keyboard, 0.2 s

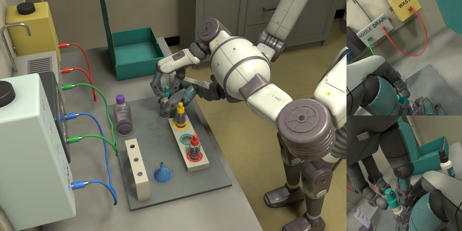R -39 837 973, -79 50 -35, -40 0 92, 25, tips 22 35 152, 31 80 154, 6 80 155. L -37 778 979, -18 98 -7, 95 19 26, 14, tips 21 -42 153, 30 -75 154, 6 -78 154. Base. Camera 901, -1 67 74, 100 2 0

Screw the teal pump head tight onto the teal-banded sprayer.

R> x15 L> a2 f1 s1 x14
